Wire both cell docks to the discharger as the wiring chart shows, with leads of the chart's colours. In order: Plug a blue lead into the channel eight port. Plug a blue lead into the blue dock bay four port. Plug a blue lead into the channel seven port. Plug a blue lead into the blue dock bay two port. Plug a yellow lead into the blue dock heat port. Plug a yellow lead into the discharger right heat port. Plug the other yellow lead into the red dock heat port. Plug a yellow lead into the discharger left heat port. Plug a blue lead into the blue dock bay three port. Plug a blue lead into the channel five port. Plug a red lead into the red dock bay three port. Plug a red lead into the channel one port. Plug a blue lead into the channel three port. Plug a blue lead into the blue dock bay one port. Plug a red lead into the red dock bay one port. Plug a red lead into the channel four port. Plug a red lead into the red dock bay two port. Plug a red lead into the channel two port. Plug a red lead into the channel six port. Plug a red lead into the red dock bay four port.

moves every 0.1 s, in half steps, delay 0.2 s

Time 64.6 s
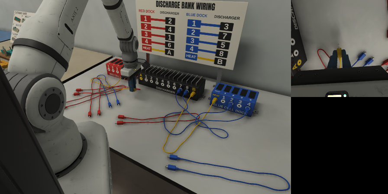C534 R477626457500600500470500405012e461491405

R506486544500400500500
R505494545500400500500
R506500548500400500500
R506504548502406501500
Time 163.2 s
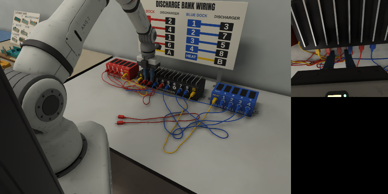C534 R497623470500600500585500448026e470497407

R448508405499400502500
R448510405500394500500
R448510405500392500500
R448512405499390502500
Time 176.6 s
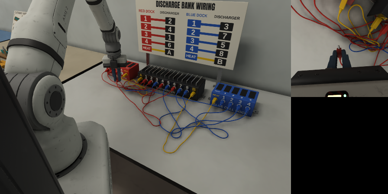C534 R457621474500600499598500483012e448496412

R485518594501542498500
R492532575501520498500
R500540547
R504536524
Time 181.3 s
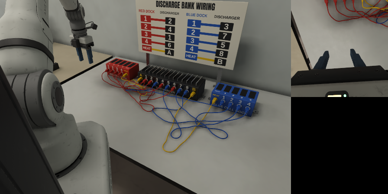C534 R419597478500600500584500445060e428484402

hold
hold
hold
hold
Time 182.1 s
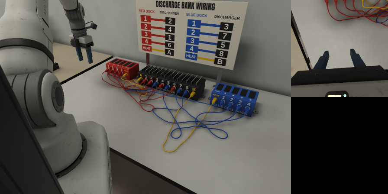C534 R419597478500600500584500445060e428484402

hold
hold
hold
hold
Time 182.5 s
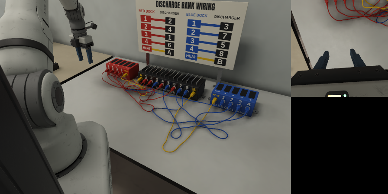C534 R419597478500600500584500445060e428484402

done
